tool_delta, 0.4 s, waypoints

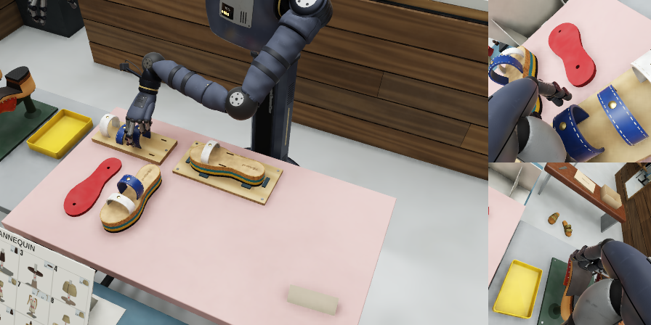R -541 715 1281, 0 100 0, -60 0 -80, 96, tips 15 -12 123, 21 106 124, 4 106 125, -13 107 122, -28 104 102. L -323 1039 1117, 0 100 -1, 42 1 91, 94, tips 15 7 124, 24 -101 125, 7 -101 125, -10 -40 66, -21 -39 60. Base. Camera 1919, 1 73 69, 100 -1 0

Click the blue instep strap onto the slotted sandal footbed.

R500500500 L500499509500501500482t500490500i500508500m500511500r500500499l500501500 B500500500
